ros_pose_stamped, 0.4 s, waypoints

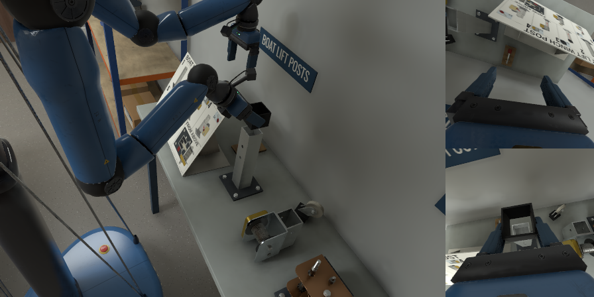R 548 -159 324, 75 -12 -65, -15 -99 1, 62. L 637 41 367, 0 0 -100, 0 100 0, 94. Base. Camera 14 -698 883, 46 57 -69, 83 -55 10
right_pose: {position: {x: 0.5476, y: -0.1586, z: 0.3241}, orientation: {x: 0.907, y: -0.068, z: 0.415, w: 0.035}}
right_gripper: {position: 0.0625}
left_pose: {position: {x: 0.6370, y: 0.0409, z: 0.3673}, orientation: {x: 0.000, y: -1.000, z: 0.000, w: 0.000}}
left_gripper: {position: 0.0940}
base: {forward: 0.0000, left: 0.0000, turn_left: 0.000}

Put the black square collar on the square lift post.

right_pose: {position: {x: 0.5487, y: -0.1562, z: 0.3040}, orientation: {x: 0.907, y: -0.064, z: 0.415, w: 0.032}}
right_gripper: {position: 0.0525}
left_pose: {position: {x: 0.6366, y: 0.0406, z: 0.3675}, orientation: {x: 0.000, y: -1.000, z: 0.000, w: 0.000}}
